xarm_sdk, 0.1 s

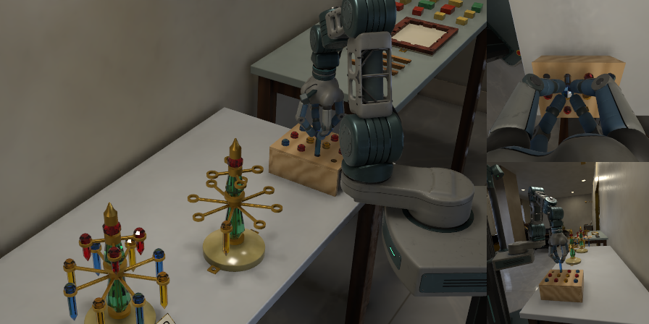R 280 -371 163, 0 0 -100, 17 -99 0, 18, tips 0 -19 157, 18 0 157, 0 18 157, -18 0 157. Base. Camera 561 1347 1142, -4 -85 -53, -100 4 2
arm.set_servo_cartesian([279.8, -371.5, 163.1, 179.8, 0.1, 9.9])
arm.set_gripper_position(94)
arm.move_thumb(0.0, -18.8, 156.6)
arm.move_index(18.5, 0.0, 156.6)
arm.move_middle(0.0, 18.0, 156.7)
arm.move_ring(-18.4, 0.0, 156.7)
base.move(0.0, 0.0, 0.0)

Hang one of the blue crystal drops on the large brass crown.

arm.set_servo_cartesian([281.0, -366.5, 206.0, 180.0, 0.1, 9.9])
arm.set_gripper_position(16)
arm.move_thumb(0.0, -13.8, 154.3)
arm.move_index(10.5, 0.0, 153.0)
arm.move_middle(0.0, 10.2, 153.2)
arm.move_ring(-10.5, 0.0, 153.2)
